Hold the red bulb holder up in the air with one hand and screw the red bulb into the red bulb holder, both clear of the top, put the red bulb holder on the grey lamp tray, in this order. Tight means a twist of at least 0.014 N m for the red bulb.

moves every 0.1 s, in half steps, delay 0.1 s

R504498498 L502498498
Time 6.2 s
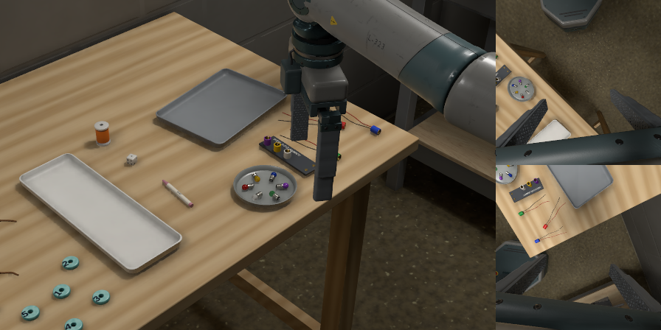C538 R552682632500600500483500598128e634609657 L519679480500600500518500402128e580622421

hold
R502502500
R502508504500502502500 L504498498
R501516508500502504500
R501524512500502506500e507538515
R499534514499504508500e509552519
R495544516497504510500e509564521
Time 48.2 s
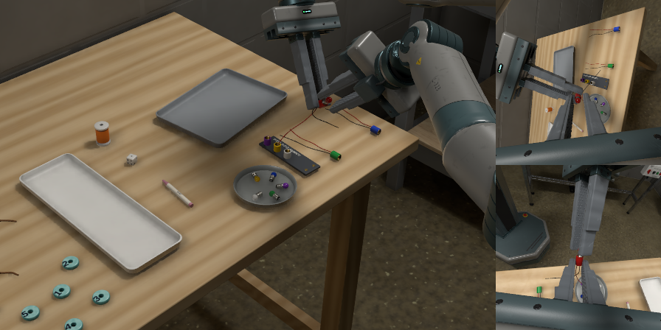C538 R528699548522576438413486452013e585676628 L532693545456569557568567471020e577649422

hold
hold
L502498498498504504500
L502498498478532527497e498466504
L502496498458564555500
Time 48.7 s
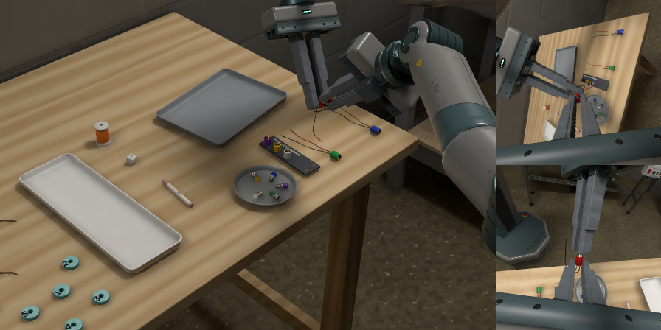C538 R528699548522576438413486452013e585676628 L532693545456569557571566475009e577650422

L502496498443592576500e499414510
L502496498434604586500
L502496498432608589500e507394515
L502498498431608591500
L502498498431608591500e514392529
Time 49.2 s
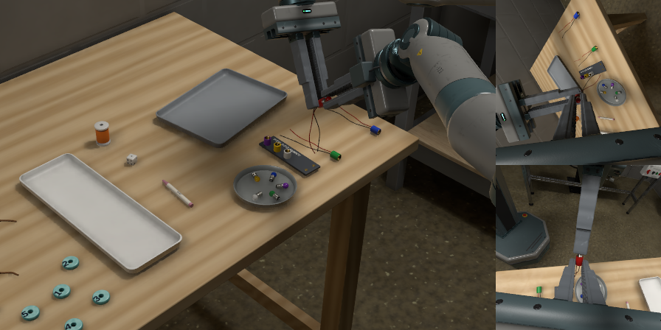C538 R528699548521575438413485452013e585676628 L531693545456569557509567426009e577634423

L502496498431608591500
L502496498431608591500
L502496498431608591500e526392556
L502498498429608591500
L502498498429608591500
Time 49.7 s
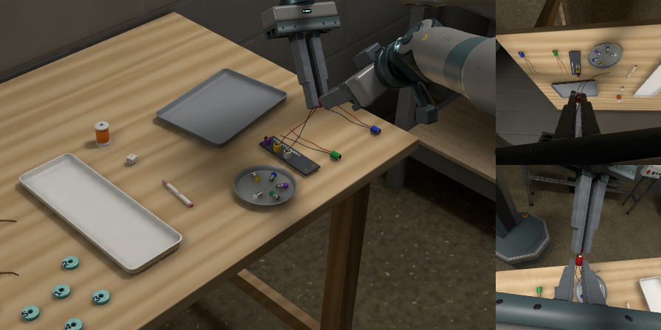C538 R528699548522575438413485452013e585676628 L531693545456569558425507435009e581613430

L502498498429608591500
L502498498431608591500
L502496498431608591500
L502498498431608591500
L502496498429608591500
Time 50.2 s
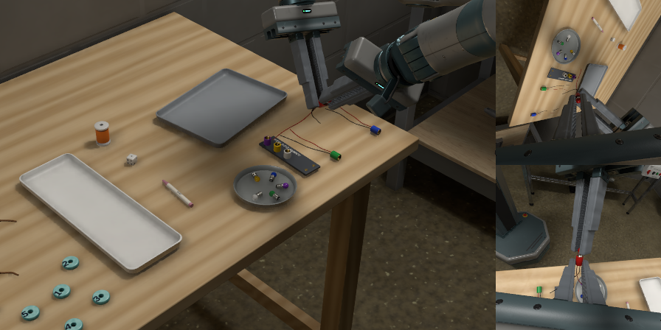C538 R528699548522575438413485452013e585676628 L531693545456569558422439514009e588595443

L504498498429608591500
L502498498431606591500
L502498498432606589500
L502498498432608589500
L502498498432608589500
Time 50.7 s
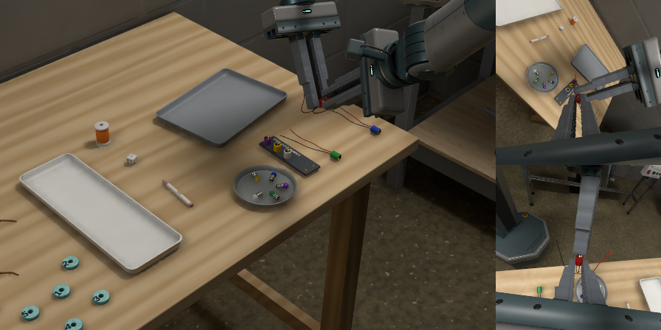C538 R528699548522576438413486452013e585676628 L531693545456569557513442580009e594586455

L504498498432608589500
L504498498434608590500
L504498498432608589500
L502498498436602586500
L502498498454574563500
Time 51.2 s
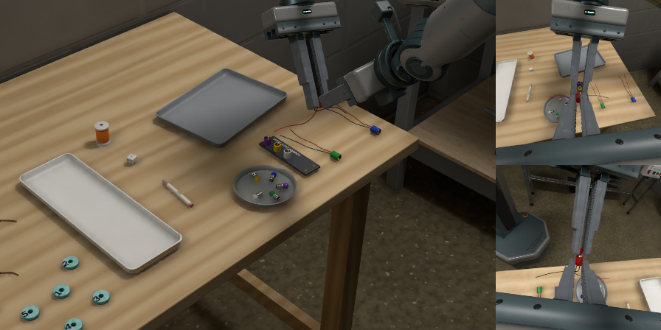C538 R528699548522576438413486452013e585676628 L531694545456569557585511552009e597583461

R502498500500500500513 L502496498473542536500
hold
hold
hold
hold
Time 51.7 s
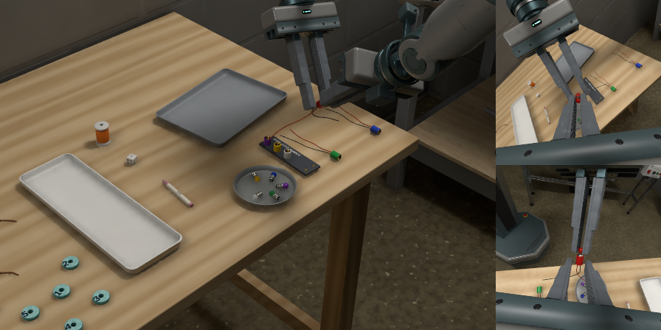C538 R528699548522575438413486452026e585676628 L531693545456569557590537525009e598582463

hold
hold
hold
hold
hold
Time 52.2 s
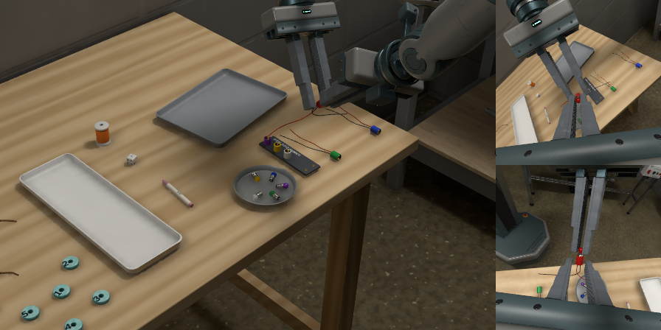C538 R528699548522575438413486452026e585676628 L531693545456569557590537525009e598582463

hold
hold
Le489510489
hold
Le482516477
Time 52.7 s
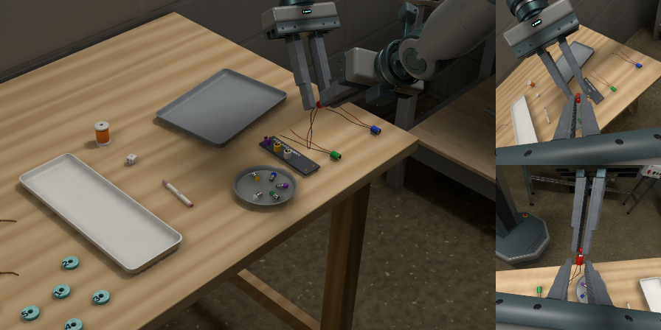C538 R528699548522575438413486452026e585676628 L531693545456569557590537525009e598582463

hold
Le482518475
hold
R504496498 Le482520475
hold
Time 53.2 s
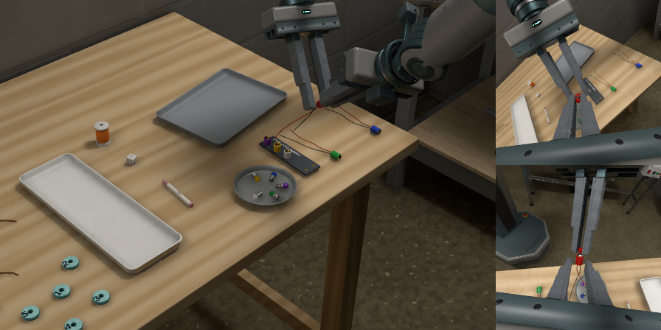C538 R528699548522575438413486452026e585676628 L531693545456569557590537525009e595585458

Le482520475
Le484520475
Le482522473
Le484522475
Le484522475
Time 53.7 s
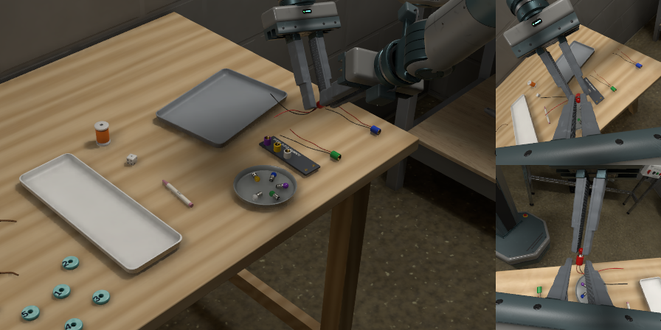C538 R529699548522575438413486452026e585676628 L531693545456569557590537525009e593587454

Le482526475
Le480528473
R502498498 Le478532468
Le476538464
Le475544458
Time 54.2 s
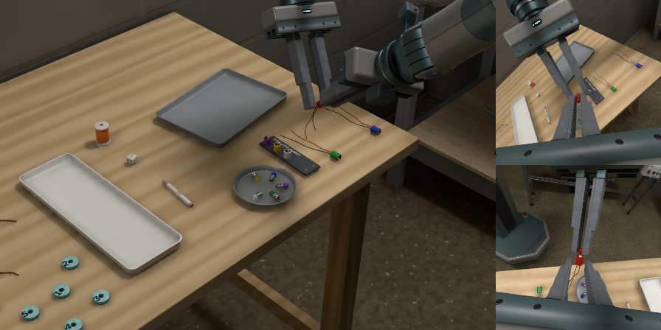C538 R529699548522575438413486452026e585676628 L531693545456569557590537525009e590591447

Le471554454
Le469564450
Le468574444
L504500498e466590441
Le469588450
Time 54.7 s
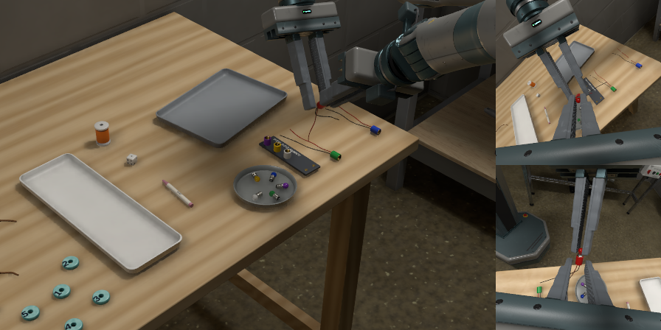C538 R528699548522575438413486452026e585676628 L531693545456569557590537525009e583605435

L502498498498500498500e480560473
L502498498494500496500
L502496500488498493500
L504498502485498491500
L502498502483498491500
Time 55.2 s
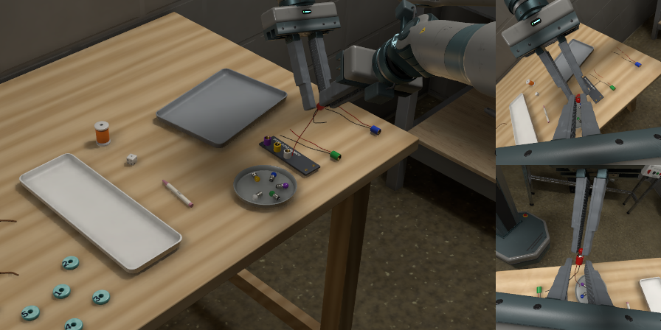C538 R528699548522575438413486452026e585676628 L531693545457572555590535524009e581610433

L502496502483498491500e512466553
L502496500485498491500
L502496500488498493500
hold
hold
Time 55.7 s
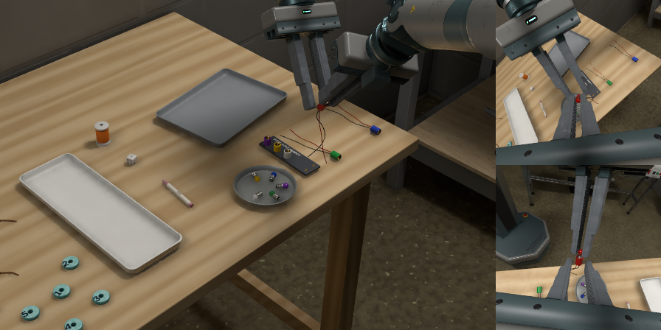C538 R528699548522575438413486452026e585676628 L531693546461580545592532522009e584604442

hold
hold
hold
hold
hold
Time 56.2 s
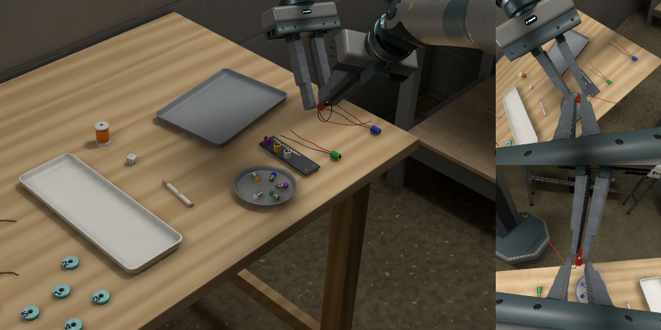C538 R528699548522575438413486452026e585676628 L531693546462581545592532522009e584604442

hold
hold
hold
hold
hold
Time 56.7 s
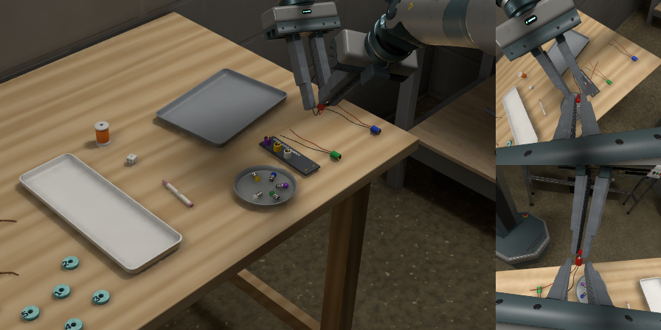C538 R528699548522575438413486452026e585676628 L531693546462581545592532522009e584604442

hold
hold
hold
hold
R504498498496500496500
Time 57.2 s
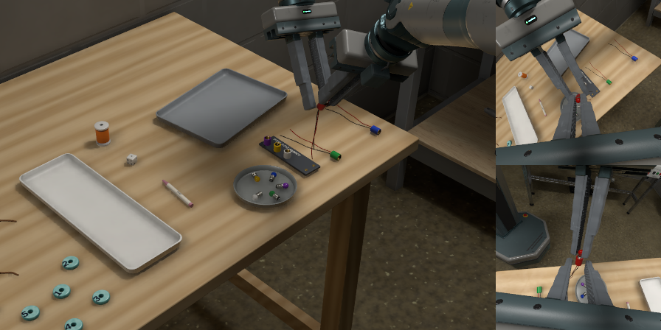C538 R528699548522575438413486452026e585676628 L531693546462581545592532522009e584604442

R504500496491500491500
R504500496487500489500
R502500494485500489500
hold
R504500496494500496500
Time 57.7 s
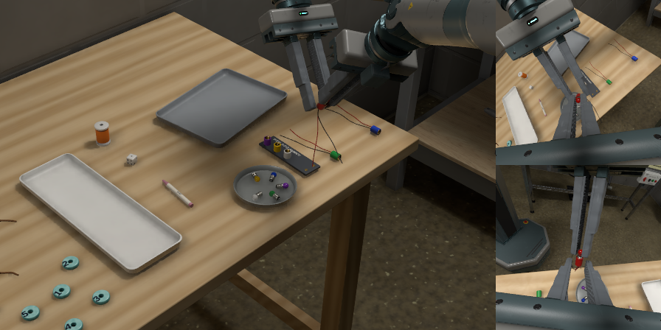C538 R529700548525571434413487453026e585678627 L531693546462581545592532522009e584604442

hold
hold
hold
R502496498500500500483
hold
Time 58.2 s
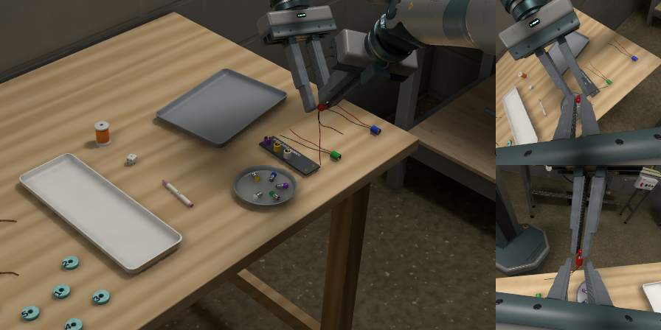C538 R529700548527568432412488453026e585679627 L531693546462581545592532522009e584604442

R502496498
hold
R502498498500500500495
hold
hold
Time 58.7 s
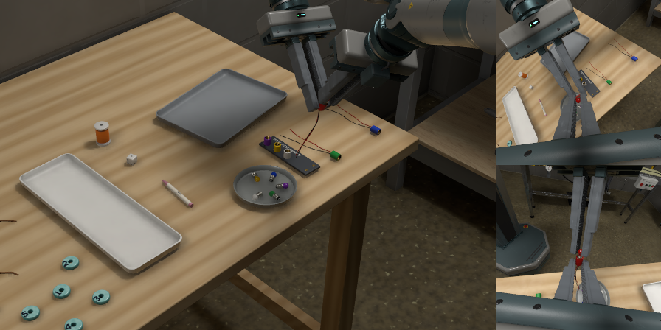C538 R529700548527568432412488453013e585679627 L531693546462581545592532522009e584603442

hold
hold
hold
hold
L504498498500500500511
hold
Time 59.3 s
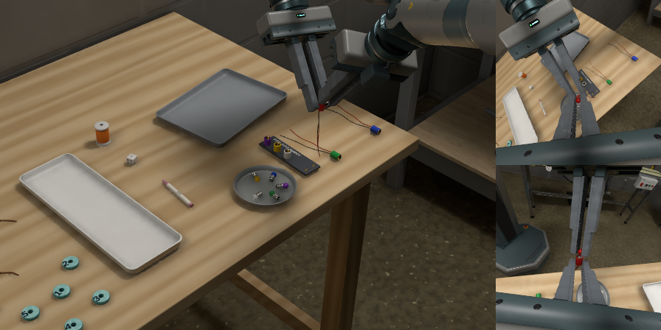C538 R529700548527568432412488453013e585679627 L531693546462581545592532522015e584604442

hold
hold
L502498498498498496500
L502498498493490487500
L502500498487484479500
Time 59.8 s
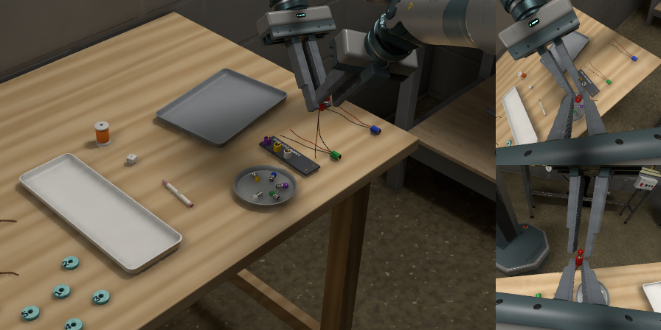C538 R529700548527568432412488453013e585679627 L531693546462581544592531522020e584604442

L504500500484480475500e484546531
L504498498488474473500e477564520
L504500496498464474500
L502498494505460480500
L502498496507470488500
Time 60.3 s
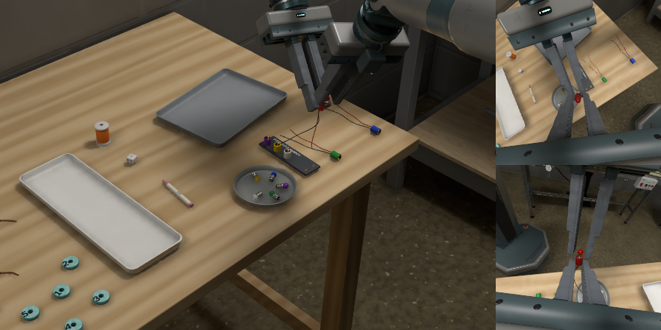C538 R529700548527568432412488453013e585678627 L531694545471590532590515540020e581611446

hold
hold
hold
hold
L502498498500500500488
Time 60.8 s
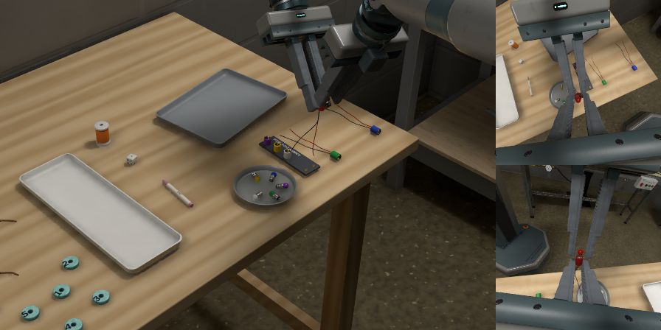C538 R529700548527568432412488453013e585678627 L531694546471590532588512546020e581611447

hold
hold
L504498498
L504498498500504502497
L504498498496514506505
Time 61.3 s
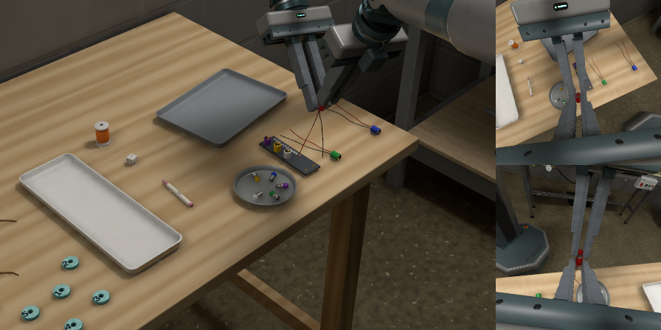C538 R529700548527568432412488453013e585678627 L531694546471590532588512546009e581611447

L504498498493520508500
hold
hold
hold
hold
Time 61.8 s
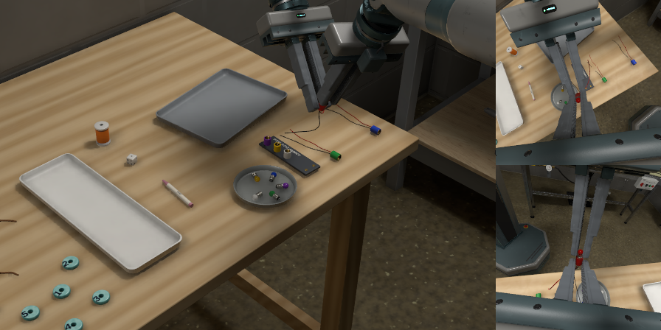C538 R529700548527568432413488453013e585678627 L531694546470590532591516538009e581612447

hold
hold
hold
hold
hold
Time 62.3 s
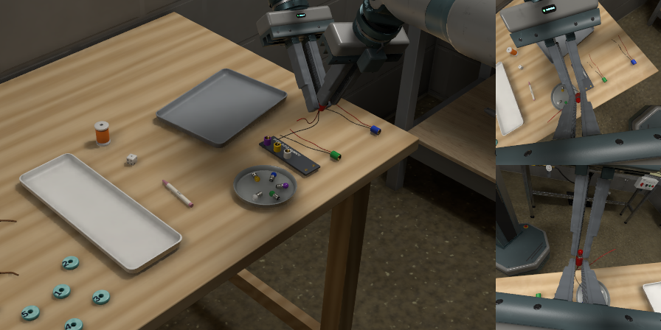C538 R529700548527568432413488453013e585678627 L531694546470590532591517538009e581612447

hold
hold
hold
hold
hold
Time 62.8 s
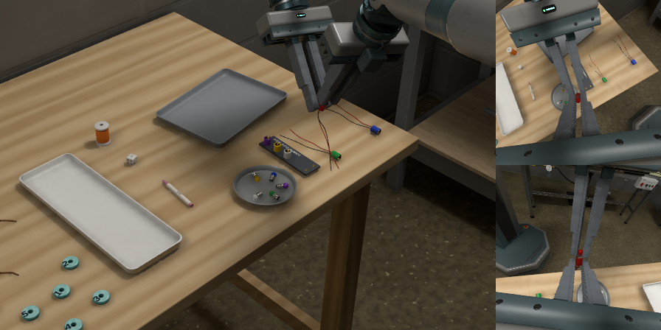C538 R529700548527568432413488453013e585678627 L531694546470590532591517538009e581612447

hold
hold
hold
hold
hold
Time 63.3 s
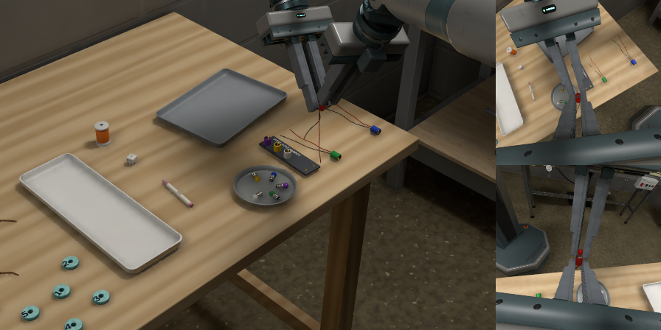C538 R529700548527568432413488453013e585678627 L531694546470590532591517538009e581612447

hold
hold
hold
hold
hold
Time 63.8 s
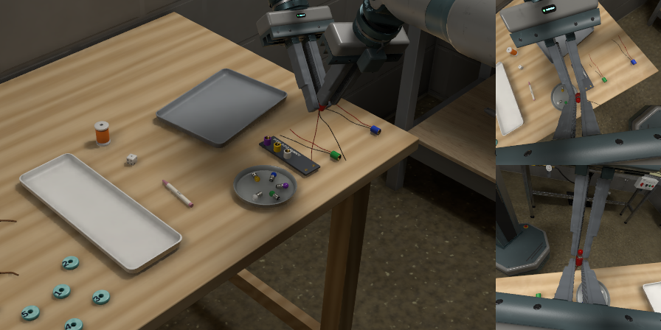C538 R529700548527568432413488453013e585678627 L531694546470590532591517538009e581612447

hold
hold
hold
L502498498500502500511
hold
hold
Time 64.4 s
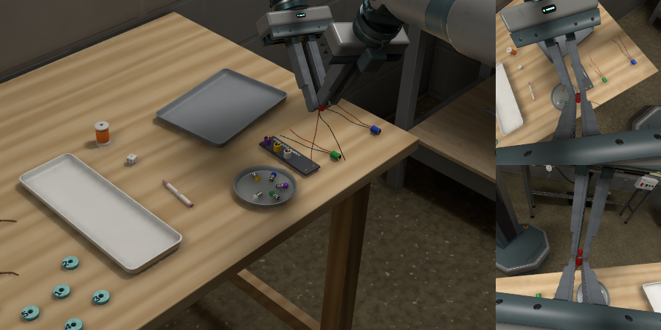C538 R529700548527568432413488453013e585678627 L531694546470590532591517538011e581612447

hold
L502496498502494498500
L502496498506482494500
L502496498513460487500
L502496498524426476500e503494508
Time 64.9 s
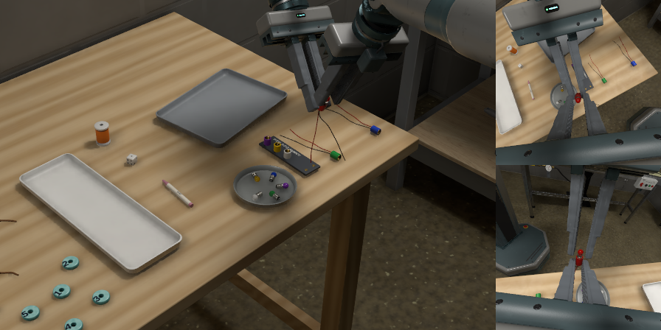C538 R529700548527568432412488453013e585678627 L531694546471590532590514542020e580612446

L502498496535396464500
L504498498541376457500e505486512
L504498498543366453500
L502496498546364451500e507482517
L502496498546362451500
